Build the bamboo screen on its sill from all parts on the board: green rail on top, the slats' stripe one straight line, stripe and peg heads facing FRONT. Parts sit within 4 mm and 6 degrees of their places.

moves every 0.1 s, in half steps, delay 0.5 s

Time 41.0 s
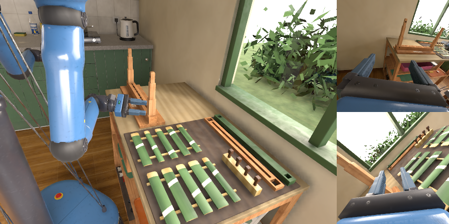C531 R480614441600509501496552415042e430602361 L340607571598514510510500400094e312598492

R531502481526522510500
R532502482526522510500
R533502480526520510500
R535502481528520511500
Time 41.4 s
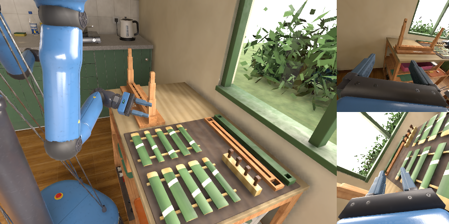C531 R485614435597519486477567429042e424603363 L340607571598514510510500400094e312598492

R535504481529520509500
R538504480527520508500
R542504480527520508500
R544504481530520507500
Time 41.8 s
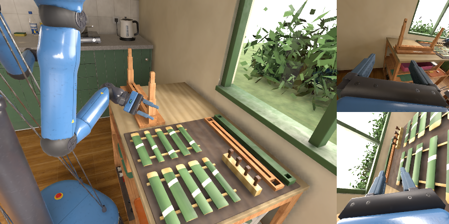C531 R492614431592530475461577450042e418605368 L340607571598514510510500400094e312598492

R544504481531520505500
R547502480529518504500
R550502477529518504500
R553502476531516503484
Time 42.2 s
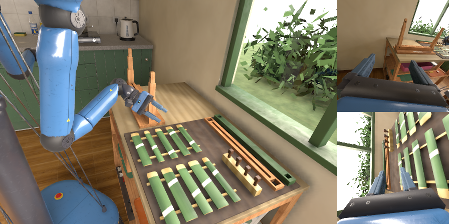C531 R501615426585543469449582474042e413607375 L340607571598514510510500400094e312598492

R555502477531516503500
R555502475531516503500
R558502474532514502500
R561502473532514502500
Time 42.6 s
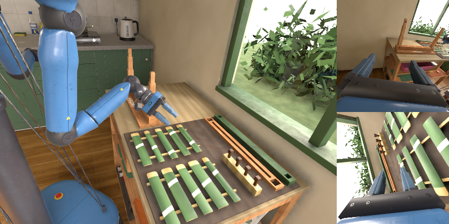C531 R512616422578553468444583502042e413609384 L340607571598514510510500400094e312598492

R561502473532514502500
R561502473533512500500
R561502473535510501500
R561502473534510502500
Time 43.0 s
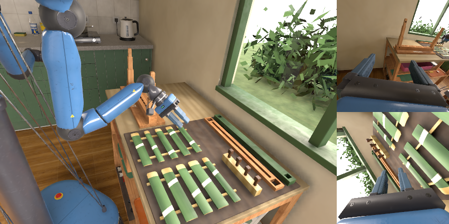C531 R524617416573563473444578529026e417610393 L340607571598514510510500400094e312598492

R561502473534510502500
R558502474534508502500
R555502477533508504500
R552504478533508504500
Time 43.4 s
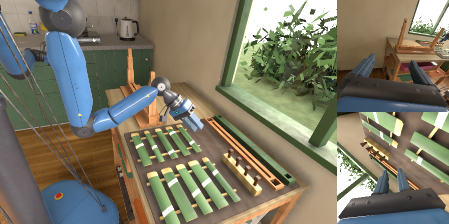C531 R538617410571569483447566553026e426611399 L340607571598514510510500400094e312598492

R549504480533508504500
R544504481534508507500
R542506480534510507500
R540506481532512508500
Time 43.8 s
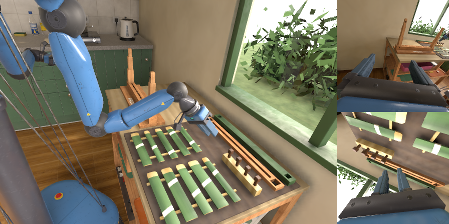C531 R551618404568573498450548572026e438610400 L340607571599514510510500400094e312598492

R533506484530510507500
R528506486525510507500
R518504489517508506500
R510502493512504503500
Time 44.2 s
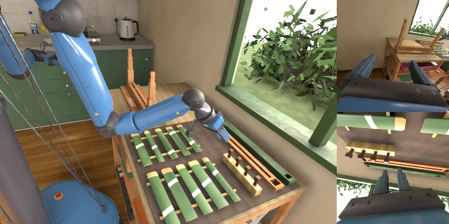C531 R562619400565575513454525585026e450607397 L340607571599514510510500400094e312598492

R503500497
R501500498
hold
R500500500500502500500
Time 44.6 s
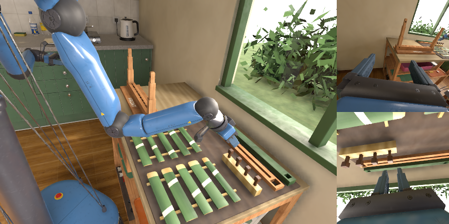C531 R569621396562575524460504592026e458605394 L340607571598514510510500400094e312598492

hold
hold
R500512500
R500526500
R499536502
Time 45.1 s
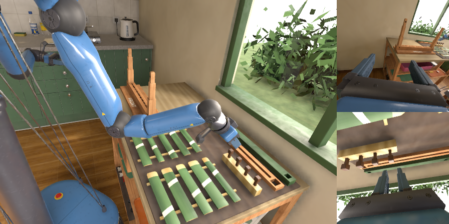C531 R570621396562574526461500592026e460604393 L340607571598514510510500400094e312598492

R499538502500502500500
R500530500
R500518500
R500508500
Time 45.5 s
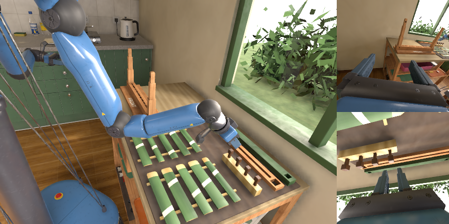C531 R570622396562574525462500593026e459604393 L340607571598514510510500400094e312598492

hold
hold
R499500497500500500474
hold
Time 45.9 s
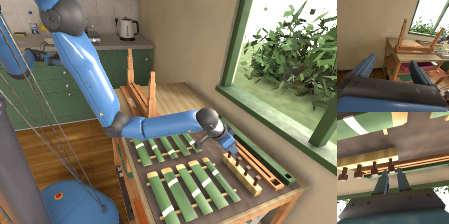C531 R570630396562574525463500593026e457605394 L340607571598514510510500400094e312598492

R500500500
hold
hold
hold
hold
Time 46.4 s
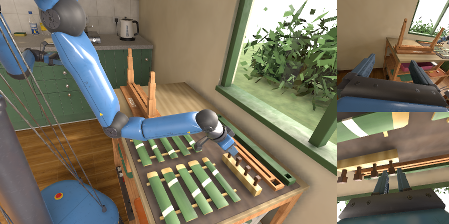C531 R570631396562574525463500593026e457605394 L340607571598514510510500400094e312598492

hold
R500492500
R500482500
R500468500
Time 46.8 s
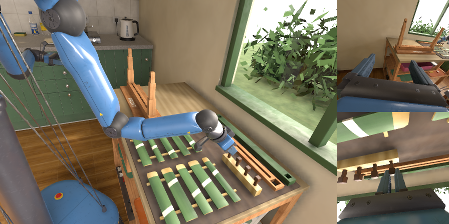C531 R570631396562574525463500593015e457605394 L340607571598514510510500400094e312598492

R499458502500498500500
R495452511497494503500
R489452524494488504500
R481456537491480505500
R474458552489472504500
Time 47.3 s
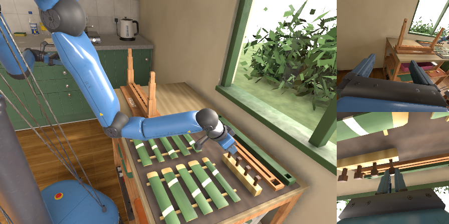C531 R570629396562574525463500593015e457605394 L340607571598514510510500400094e312598492

R472460562486470502500
R470462566484468501500
R467464568483468499500
R466464570482468496500
